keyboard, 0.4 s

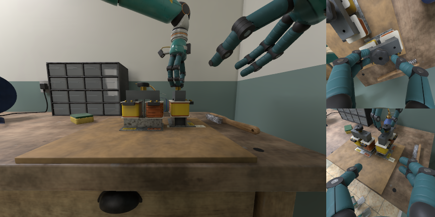R 140 -64 229, -44 56 70, 85 0 53, 85, tips 0 -51 145, 12 50 147, -12 51 147. L 57 -46 423, -1 100 0, 46 1 89, 46, tips 0 32 145, 12 -32 146, -12 -31 146. Base. Camera 118, 0 12 99, 100 0 0

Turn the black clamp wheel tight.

L> a1 q45
